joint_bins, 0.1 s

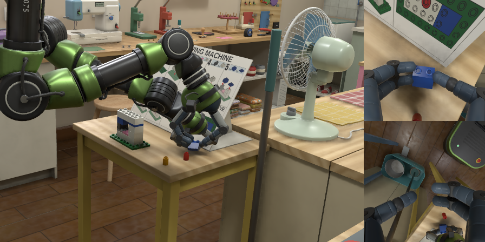R joints 16 -12 123 157 79 36, 400 -359 907, -1 1 -100, -59 81 1, 22, tips 0 -20 130, 12 19 130, -12 19 130. L joints -48 27 47 138 33 4, 583 -157 799, 51 34 -79, 54 -84 -2, 25, tips 0 20 127, 12 -21 131, -12 -22 131. Torso joints 678. Base. Camera -342 -1149 1323, 62 72 -32, 77 -64 6

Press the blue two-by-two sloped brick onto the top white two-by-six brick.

128 128 128 128 128 128 44 128 128 128 128 128 128 128 128 128 128 124 139 126 142 133 20 128 128 128 128 129 127 128 128 128 128 128 128 128
